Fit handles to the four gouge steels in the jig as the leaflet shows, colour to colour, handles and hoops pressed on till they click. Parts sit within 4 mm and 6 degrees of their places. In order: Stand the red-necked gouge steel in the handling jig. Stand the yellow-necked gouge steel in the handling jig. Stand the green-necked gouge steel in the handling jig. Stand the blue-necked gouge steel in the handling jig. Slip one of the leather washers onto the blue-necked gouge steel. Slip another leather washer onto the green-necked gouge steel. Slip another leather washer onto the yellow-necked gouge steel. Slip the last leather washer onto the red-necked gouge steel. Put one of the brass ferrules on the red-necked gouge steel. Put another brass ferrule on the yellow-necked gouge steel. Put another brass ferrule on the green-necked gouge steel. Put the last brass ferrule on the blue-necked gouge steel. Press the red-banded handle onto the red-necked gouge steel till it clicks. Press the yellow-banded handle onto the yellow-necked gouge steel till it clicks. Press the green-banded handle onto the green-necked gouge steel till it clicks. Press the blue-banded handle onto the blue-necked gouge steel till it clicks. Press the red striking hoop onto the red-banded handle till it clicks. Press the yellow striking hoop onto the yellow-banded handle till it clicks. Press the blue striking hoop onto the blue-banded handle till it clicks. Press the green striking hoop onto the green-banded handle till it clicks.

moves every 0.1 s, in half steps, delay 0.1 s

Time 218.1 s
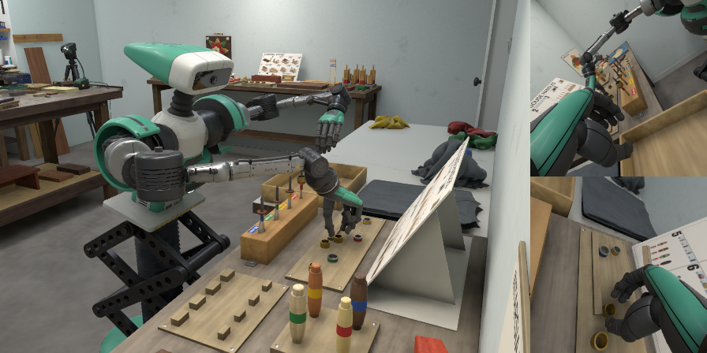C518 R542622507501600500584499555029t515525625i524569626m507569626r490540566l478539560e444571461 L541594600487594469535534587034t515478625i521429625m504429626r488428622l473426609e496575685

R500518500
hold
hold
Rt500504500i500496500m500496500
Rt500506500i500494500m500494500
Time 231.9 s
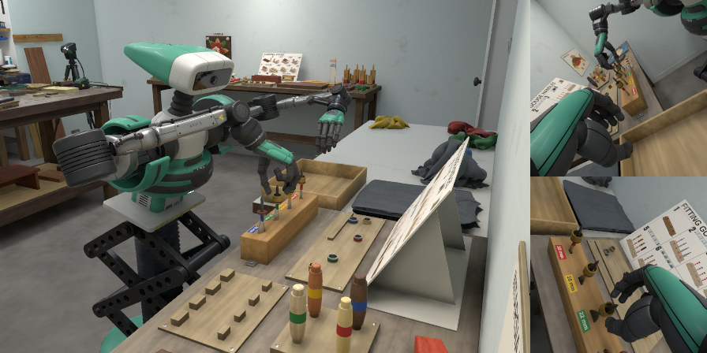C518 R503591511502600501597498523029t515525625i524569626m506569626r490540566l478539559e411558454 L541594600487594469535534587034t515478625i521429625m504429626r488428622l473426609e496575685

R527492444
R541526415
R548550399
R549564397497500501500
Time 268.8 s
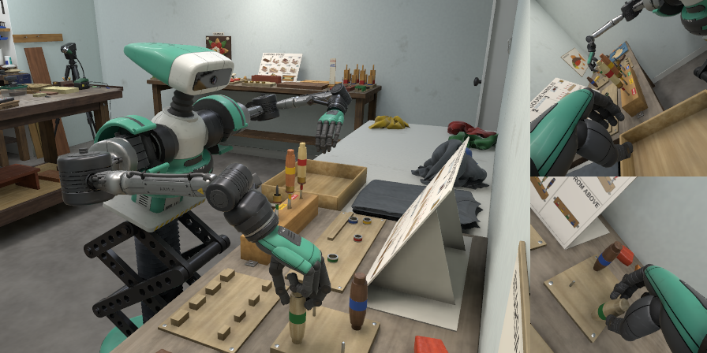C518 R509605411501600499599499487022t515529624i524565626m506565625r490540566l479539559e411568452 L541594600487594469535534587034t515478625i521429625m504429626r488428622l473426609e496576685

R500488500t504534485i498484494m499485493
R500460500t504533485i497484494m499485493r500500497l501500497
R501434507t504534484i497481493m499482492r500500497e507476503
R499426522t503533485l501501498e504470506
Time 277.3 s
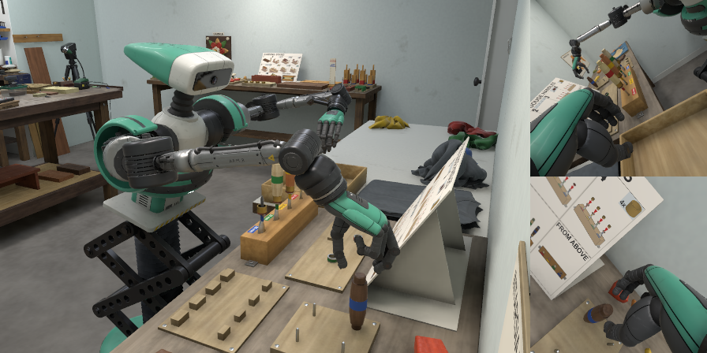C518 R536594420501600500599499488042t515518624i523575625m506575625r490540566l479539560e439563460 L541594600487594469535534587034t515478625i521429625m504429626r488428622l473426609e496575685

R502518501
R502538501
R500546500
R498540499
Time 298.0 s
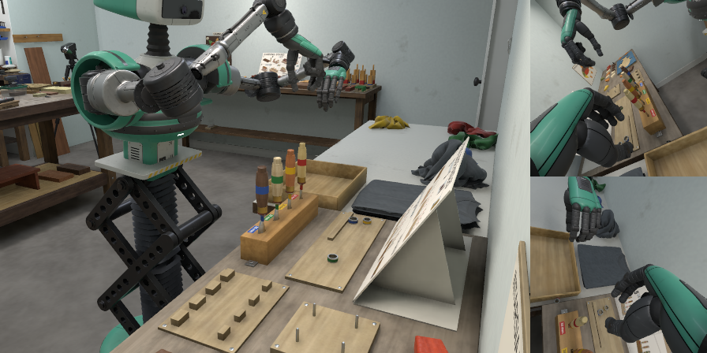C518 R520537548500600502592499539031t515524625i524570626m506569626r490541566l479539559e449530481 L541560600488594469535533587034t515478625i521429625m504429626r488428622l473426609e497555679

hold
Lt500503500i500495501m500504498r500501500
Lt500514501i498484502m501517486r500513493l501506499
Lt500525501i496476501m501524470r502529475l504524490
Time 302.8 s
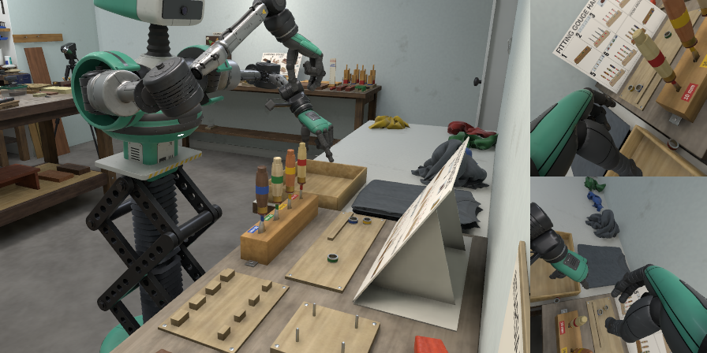C518 R519536545500600502592499539031t515524625i524570626m506569626r490541566l479539559e446531478 L535593577515599498442510580068t515511623i515398624m506457575r491460566l479461560e497545681

R446514403500506500500 L489502495t500485501i500514501
R441522394500508500500 L485510495502494496500i500512500
R441526394499508502500 L485516495502490494500t500490500i500512500
R443526395499508502500e402522451 L485522495503488493500t500489500i500511500
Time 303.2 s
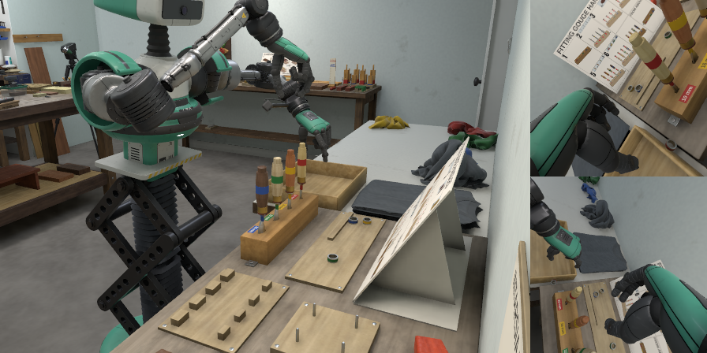C518 R508540525501600502594498535034t515522625i524571626m506571626r490541566l479539559e429537465 L532594576517599499439511579044t515496625i515417626m506457575r491460566l479461560e498546680

R443528395499508502500e394518458 L485526494502486490500t500489500i500512500
R443530395497510501500 L482530492502484490500t500491500i500505500
R441530394497510501500 L481532494503482488500t500491500i500504500
R443532395499508502500 L479536493505482489500t500502500i500502500
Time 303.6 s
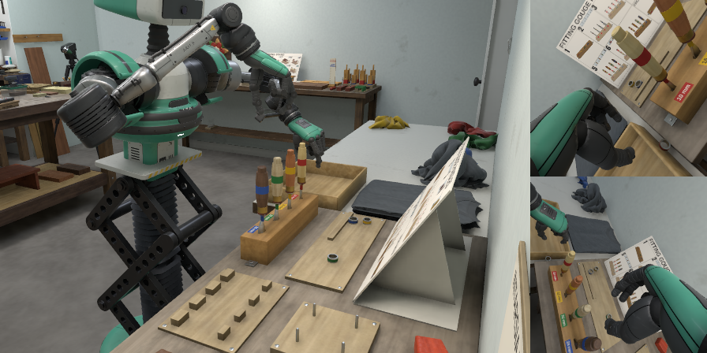C518 R496546502501600500596499528034t515522625i524571626m506571626r490541566l479539559e406541458 L529600575523597503432514572026t515483625i515428626m506457575r491460566l479461560e501550676

R443532395500508500500 L482536492506482487500t500492498i501513497m500500498r500500499l500500499
R444532397500508500500 L483536493504480486500t500498500i500501500m500499500r499500500l501500500
R444534397499508502500 L485534494503480488500t500495500
R444536397499510502500 L486534496503482488500t500492499i500504499m500499500r500500499l500500499
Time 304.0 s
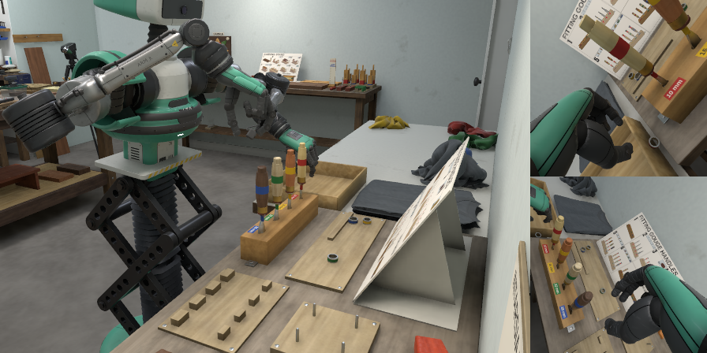C518 R484553479502600500597498522034t515522625i524571626m506571626r490541566l479539559e383541458 L526608574531595509424519562018t515478624i516434625m506457574r490460566l479461559e505558668

R444538397500510500500 L488534497505484489500t500498500i500498500m499500500r500499500l500499500
R445538400498508499500 L491530496504486491500m500501500
R449538406498506499500 L493526497503488493500i499495501r500500501l500500501e508524466
R460536426500504500500 L496522498502490494500e507516475
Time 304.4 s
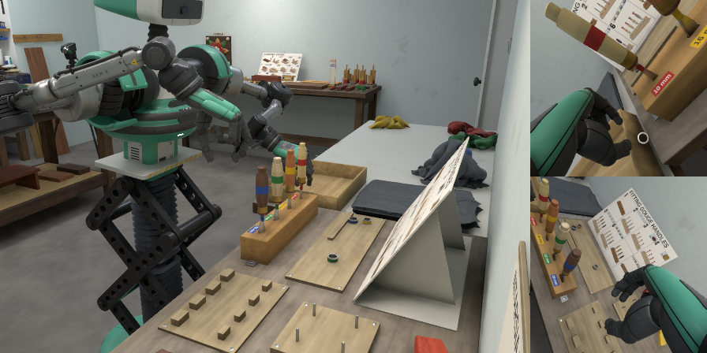C518 R472561458502600500599498516034t515522625i524571626m506571626r490541566l479539559e367535463 L524614573537592515419524553016t515475624i516431625m506457574r490459566l479460559e506565661

R474532449 L498520499502494496500
R487518475499502502500 L502516501502496496500
R494506493 L502512501
hold
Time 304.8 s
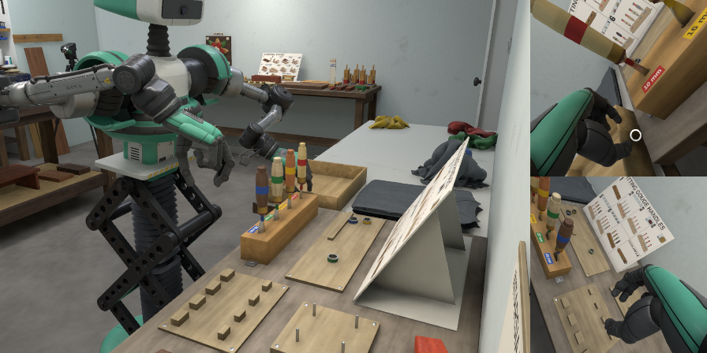C518 R467567448501600500599499514034t515522625i524571626m506571626r490541566l479539559e364534464 L523618573539590518417526550017t515476624i515430625m506457574r490460566l478461560e507567659

hold
hold
L506514502498500499500
L510530507
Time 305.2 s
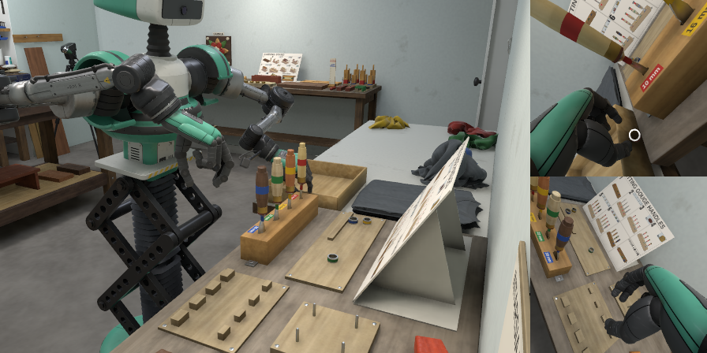C518 R467567448501600499599499514034t515522625i524571626m506571626r490541566l479539559e364534465 L524619573539590518417526550017t515476624i515430625m506457574r490460566l478461560e506567659

L512534507
L511530505
L509522504
L507516503
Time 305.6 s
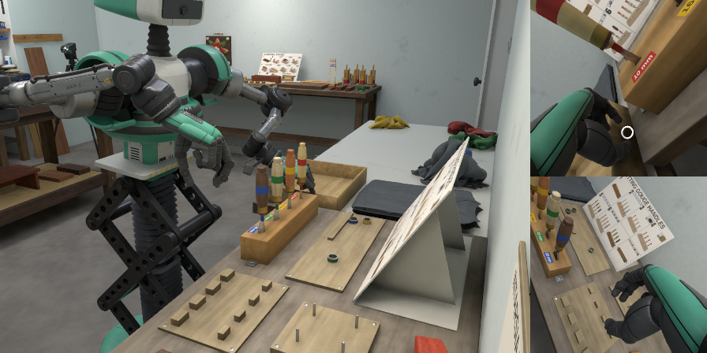C518 R467567448501600499599499514034t515522625i524571626m506571626r490541566l479539559e364534464 L526626574539590517417526550017t515476624i515430625m506457574r490460566l478461560e505569660

L506510502
L502506501
hold
L500500500
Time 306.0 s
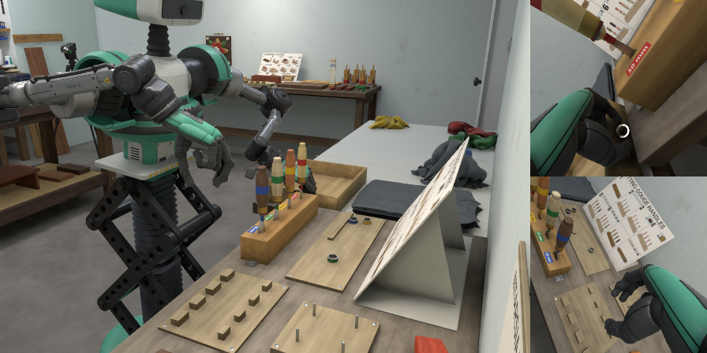C518 R467567448501600499599499514034t515522625i524571626m506571626r490541566l479539559e364534464 L527628575539590517417526550017t515476624i515430625m506457574r490460566l478461560e505569660

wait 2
Lt500494500i500505500
hold
Lt500494500i500506500m500499500
Lt500495500i500506500
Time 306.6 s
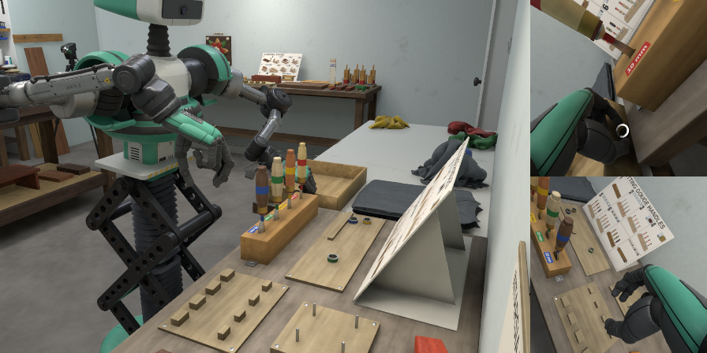C518 R467567448501600499599499514034t515522625i524571626m506571626r490541566l479539559e364534464 L527628575539590517417526550009t515470624i515435626m506457574r490460566l478461560e505569660

Lt500496500i501506500
Lt500499499i500503499
Lt500495498i501506498m500500499r500500498l500500499
Lt501493498i501508498m500500497r500500497l501500497
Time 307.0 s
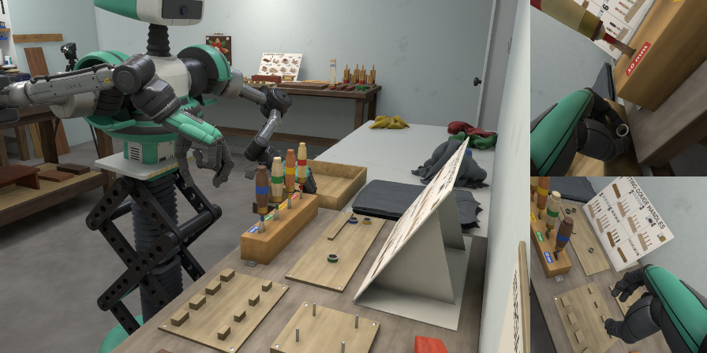C518 R467567448501600499599499514034t515522625i524571626m506571626r490541566l479539559e364534464 L527628575539590517417526550008t515470624i515438625m506456574r490460566l478461560e505569660

L500498500t501492498i501507498r500500497
L498494499m500500497r500500497l501499497
L496488498m500500497r500500497
L496484498m500500497r500500497l500500498
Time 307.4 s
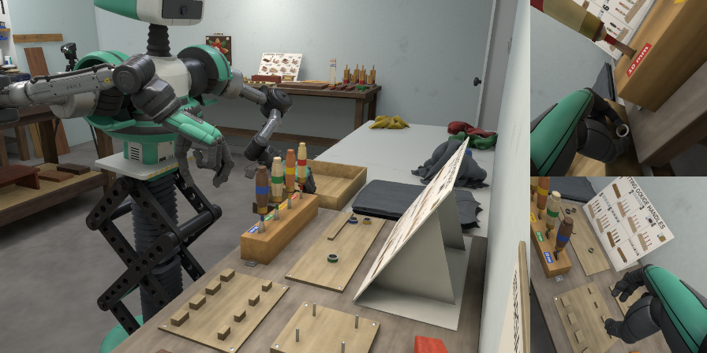C518 R467567448501600499599499514034t515522625i524571626m506571626r490541566l479539559e364534464 L527627574539590517417526550007t515469624i515438625m507456570r490460562l479460556e505569660

L494478498m500500497r500500497l500500498
L492472499
L490466498m500500497r500499498l500499498e508488497
L489462495e511486496
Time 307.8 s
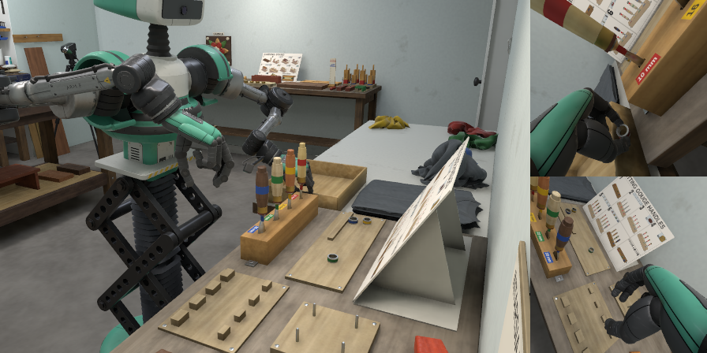C518 R467567448501600499599499514034t515522625i524571626m506571626r490541566l479539559e364534464 L525621574539590517417526550007t515469624i515438625m507456567r490460559l479460554e506567660

L491470496
L494484498m500500499r500499499l500499499
hold
hold
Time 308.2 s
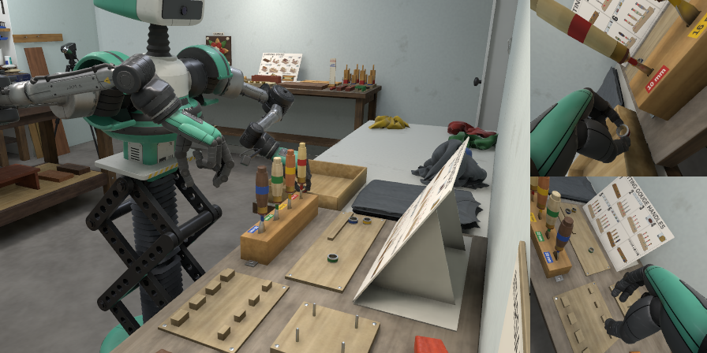C518 R467567448501600499599499514034t515522625i524571626m506571626r490541566l479539559e364534464 L524617573539590517417526550007t515469624i515438625m507456565r490458558l478458552e507566659

hold
L503474499499502502500
L505446493496504505500
L514426482493508512500
L524420469489510519500
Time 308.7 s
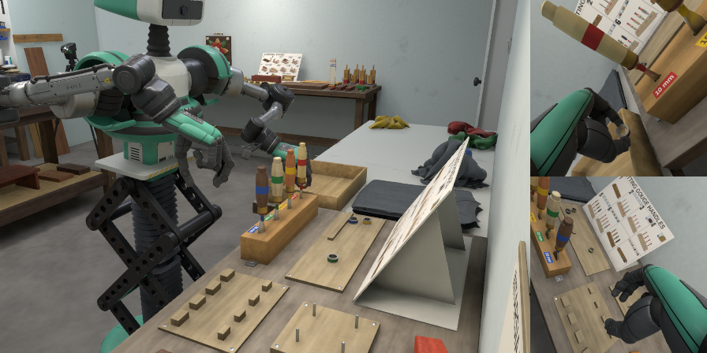C518 R467567448501600499599499514034t515522625i524571626m506571626r490541566l479539559e364534464 L525610572537592515418525551007t515469624i515438625m507456565r490458557l478458552e508562661

L537434451488512523500
L548456436488514523500e519476476
L554480425488514523500e520486463
L556498422486512522500e518500458
